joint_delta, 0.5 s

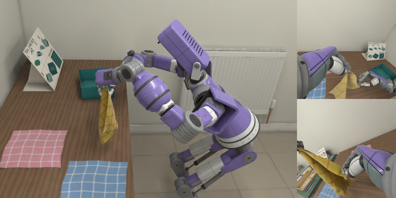R joints 117 47 -73 115 62 -32 105, 568 30 233, 0 93 -36, 100 0 0, 0, tips 13 35 124, 21 47 125, 7 51 126, -12 47 121. L joints 153 56 -79 91 109 -67 57, 568 151 386, 0 -71 -71, -100 0 0, 0, tips 13 -43 124, 22 -47 125, 4 -48 125, -13 -47 122. Torso joints 269. Base. Camera 535 1331 1051, -11 -84 -54, -99 9 6

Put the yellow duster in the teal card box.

R487498506502479504517500t506533484i498481491m498488493r500500500 L501499500500498501503500t506468483i496518491m501509496r500499500 B500500500
